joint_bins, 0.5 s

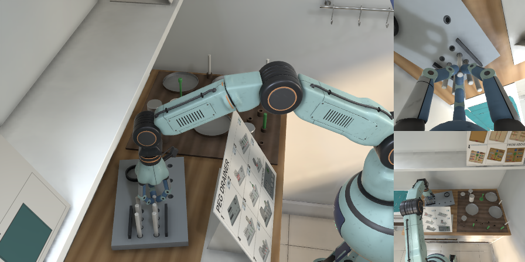R joints -12 50 60 0 64 -107, 630 139 114, 0 2 -100, -48 88 2, 6, tips 0 -9 145, 9 6 145, -10 6 145. Torso joints 310. Base. Camera 324 1054 1148, 15 -76 -64, -98 -17 -2

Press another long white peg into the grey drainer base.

128 128 128 128 127 128 0 128 122 132 138 132 135 119 133 135 128 128 128 128
